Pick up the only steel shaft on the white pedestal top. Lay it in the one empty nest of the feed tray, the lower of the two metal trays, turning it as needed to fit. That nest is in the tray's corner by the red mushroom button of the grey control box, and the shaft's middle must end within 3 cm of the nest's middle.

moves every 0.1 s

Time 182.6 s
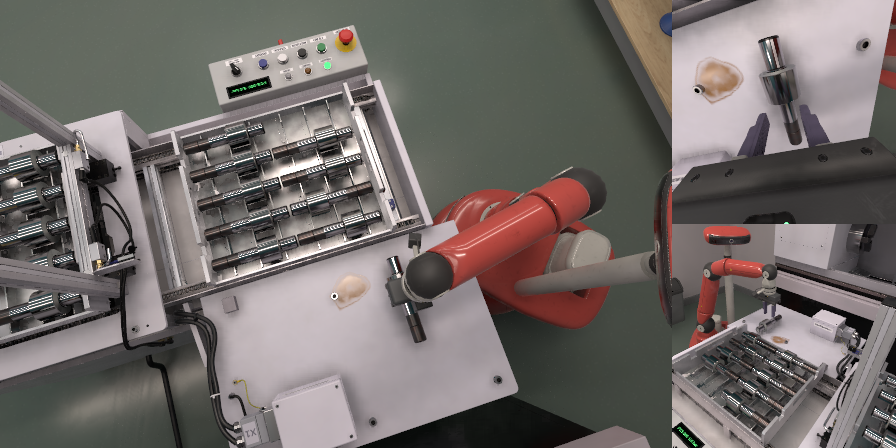C577 R540732265501600496596500529044e614690311

R506505492507497502500
hold
hold
hold
R500507500
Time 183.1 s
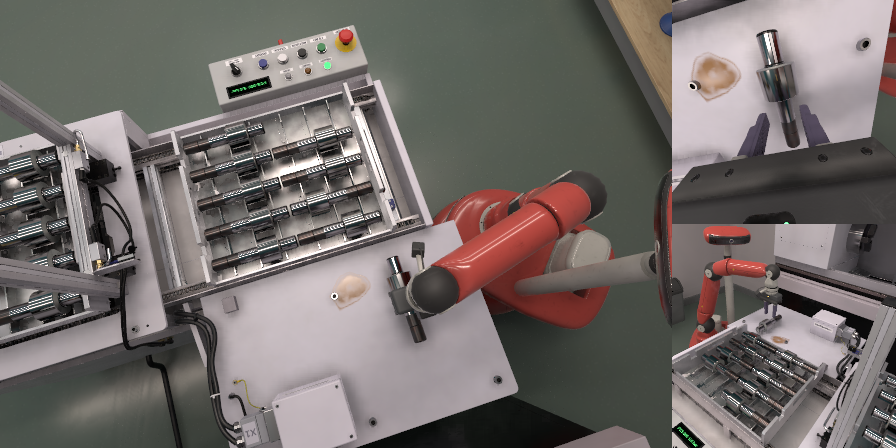C577 R541733264500600500595500531044e614690310

R500516499
R501523499
R501524499500500500497
R501524500
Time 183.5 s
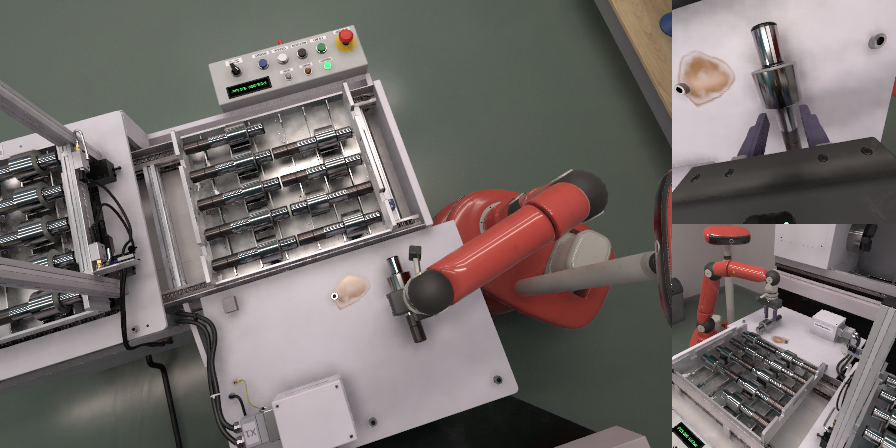C577 R541742263500600500595500531043e614690310

R501523501
R500518503
R500512504500500501495
R500505504
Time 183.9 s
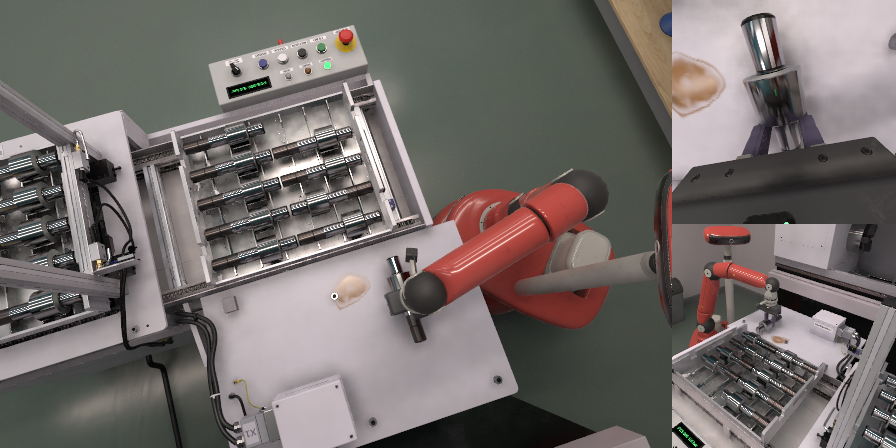C577 R541749264500600500595500531036e615690310

R500501503
hold
R500499502500500500464
hold
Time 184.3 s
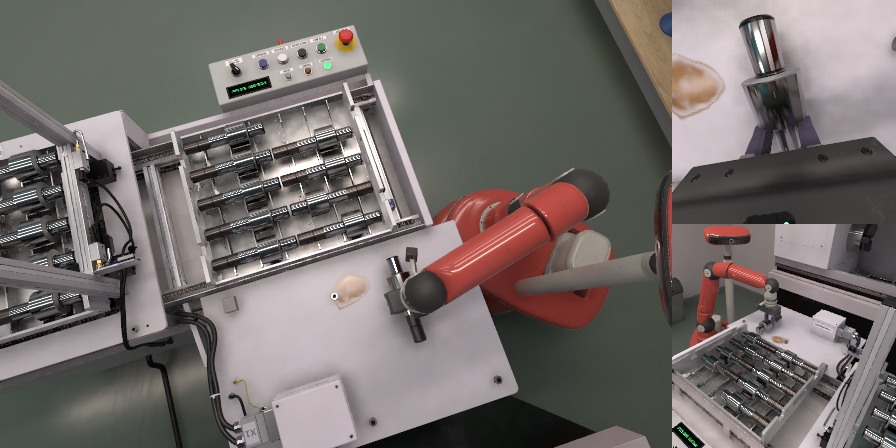C577 R541750264500600500595500531030e615690311

hold
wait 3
R500497502506500502500
R500495503512500503500
R500492503515500504500
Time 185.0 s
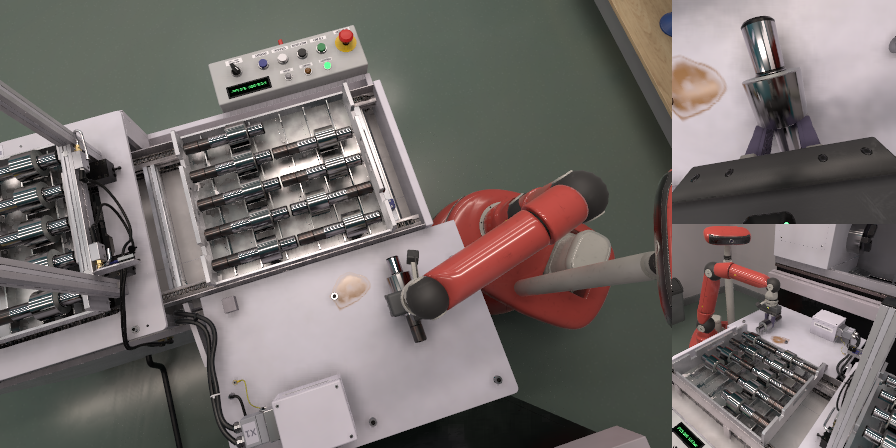C577 R540750265498600508595500530030e614690309

R500488503514500505500
R500482502512500505500
R501479502512500505500
R501475501511500504500
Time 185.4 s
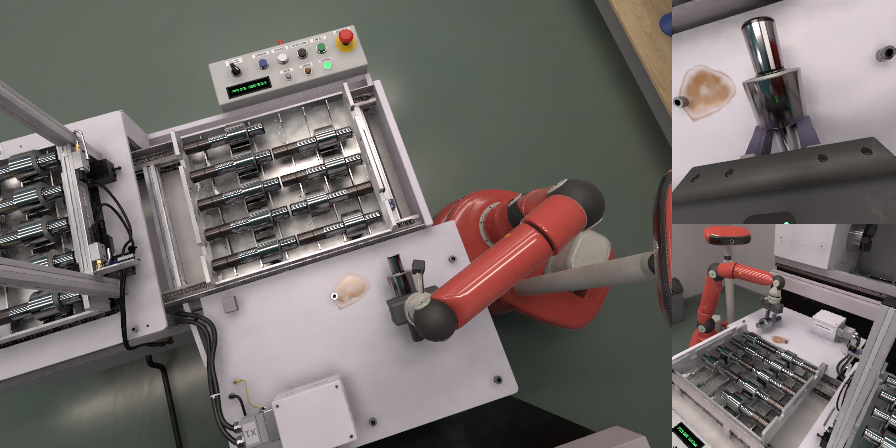C577 R540747266492596525595500530030e613691306

R502477500510500503500
R502480500508500503500
R502485501507500502500
R501487501505500502500
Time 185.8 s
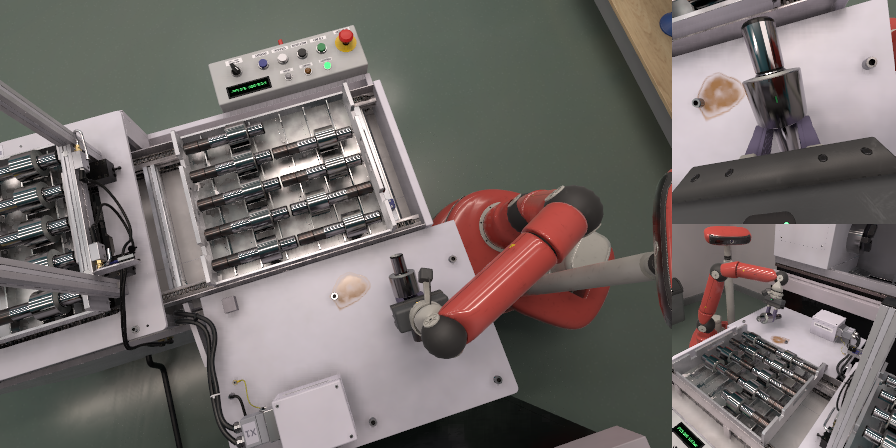C577 R540741266488593536595500530030e612692303

R501489501504500501500
hold
hold
hold
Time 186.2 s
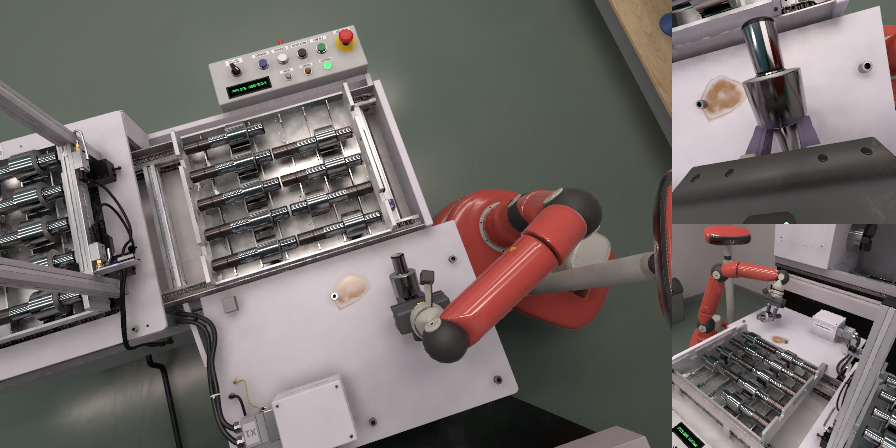C577 R540739266488592538595500530030e612692302

R501494500
R501494500502500501500
R501492500
R502489499
R501483500
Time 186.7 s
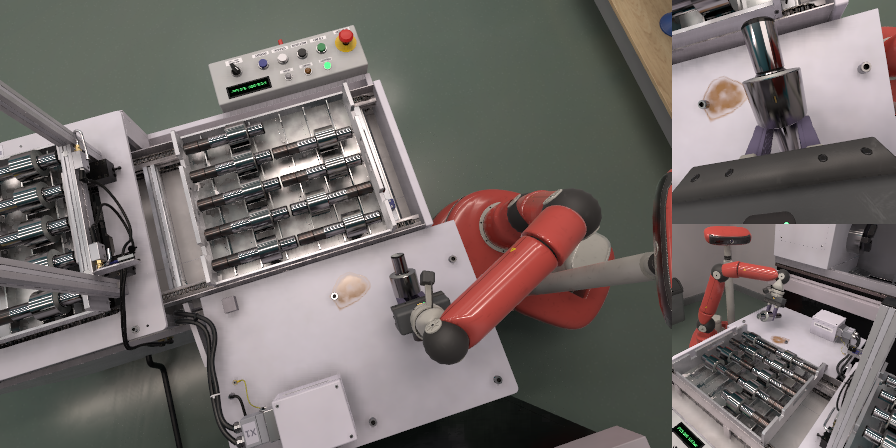C577 R540738266488591539595500530030e612692302

R501477501501499501500
R499473505501498501500
R497471510502496501500
R492471517502493501500
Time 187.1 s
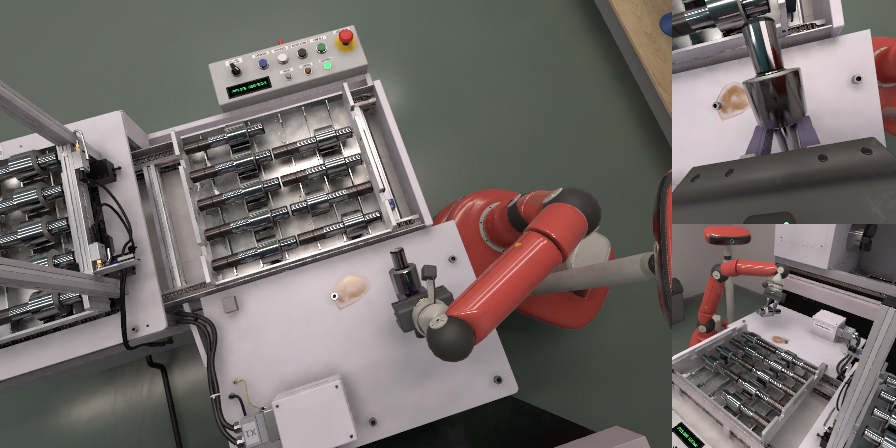C577 R538729269486591539594500534030e612692302

R488470525503490501500
R483470533503488501500
R480470540503485501500
R477472544503483502500
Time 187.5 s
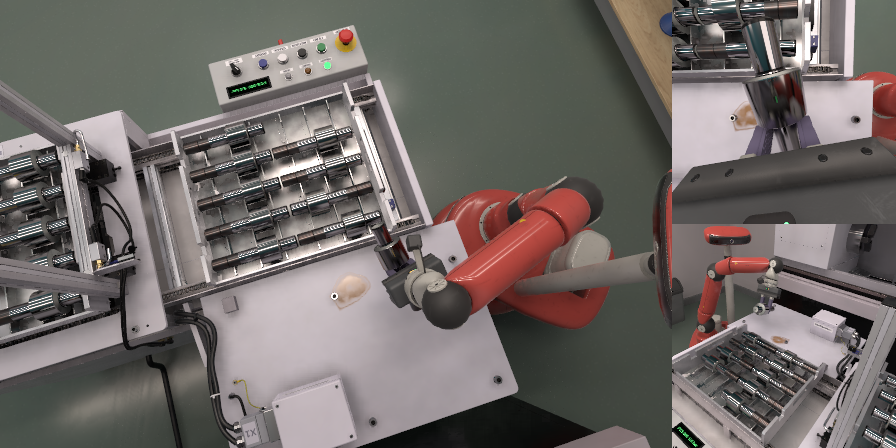C577 R530720283478590538585499552030e613691307

R476475547504481503500
R475480548504481503500
R475486548504481503500
R475490548504481504500
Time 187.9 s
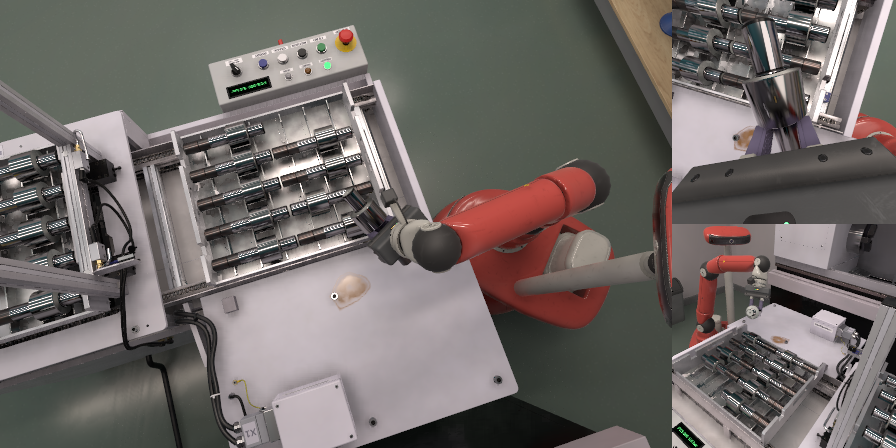C577 R519715302466588534568498574030e616689315

R475492547504481504500
R475493548503481505500
R475493548503481505500
R475493548503481505500
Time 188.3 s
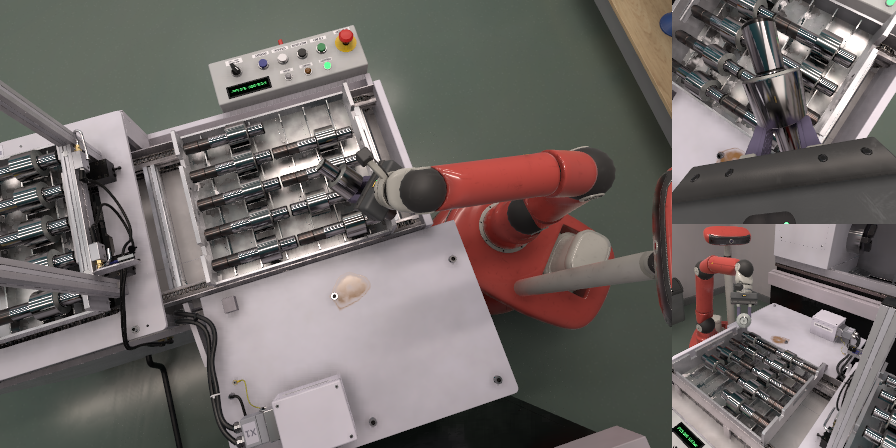C577 R508715322454585526545498589030e618688320

R475492547502481504500
R475493547502481504500
R474492548501481505500
R475493547501481505500
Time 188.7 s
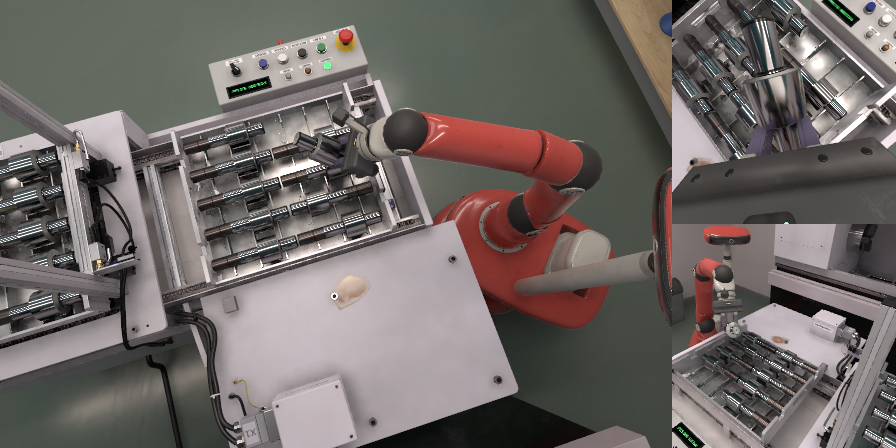C577 R497714341446583513518497598030e614689323

R475493548501481504500
R475494547500481503500
R475496547500481503500e454517521
R477499545500482502500e454522527
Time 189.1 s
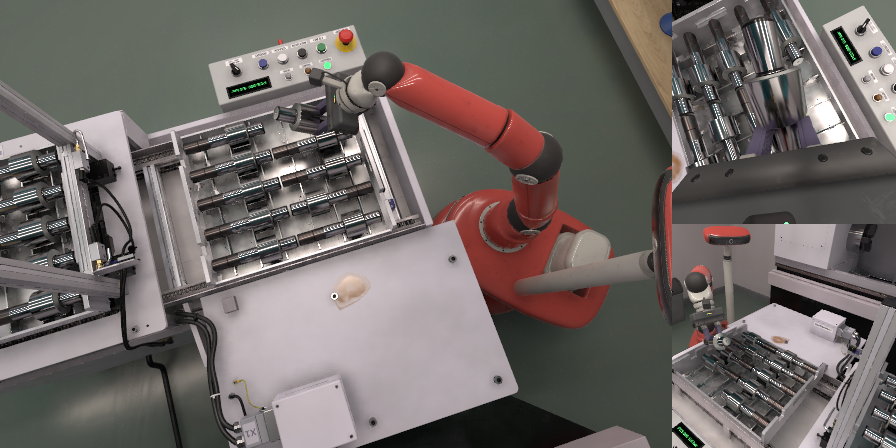C577 R486715360444583497490497599030e599694330

R479502541501484502500
R483503536500487501500
R487504528500489501500
R492505519500492501500
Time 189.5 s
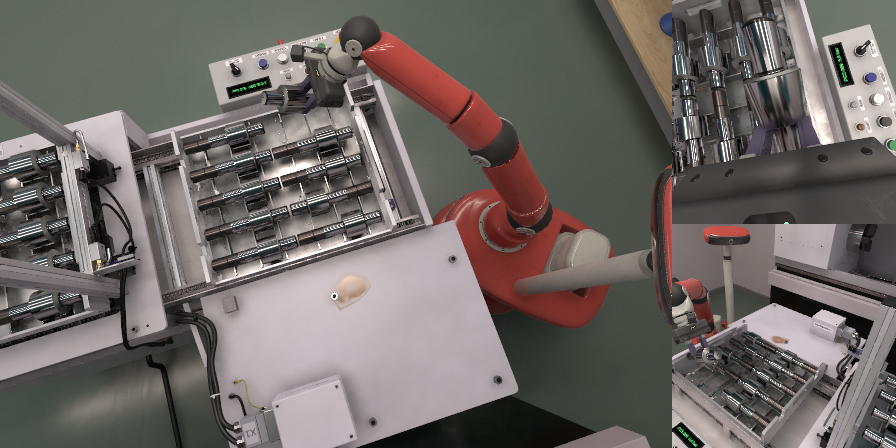C577 R478720374446583487472496596030e583704343

R496505511500495501500
R499503506500498501500
R501502502500499500500
R503500501
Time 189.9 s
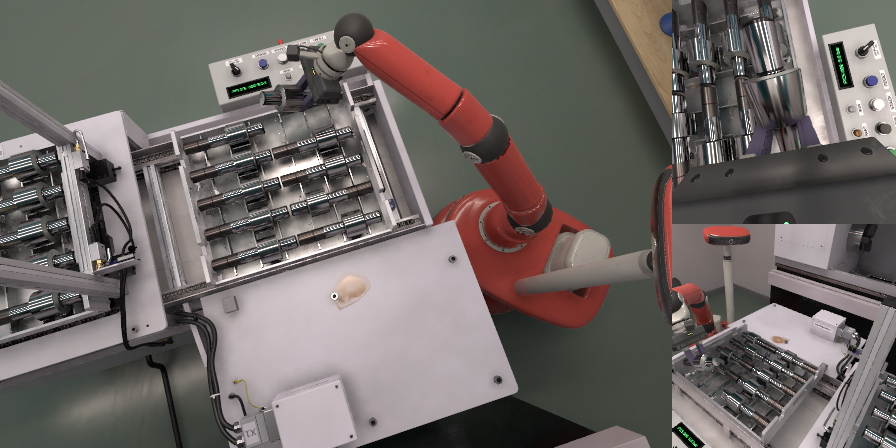C577 R477724376448584486469496595030e580707346

hold
R503495500
R502494500499500502500
hold
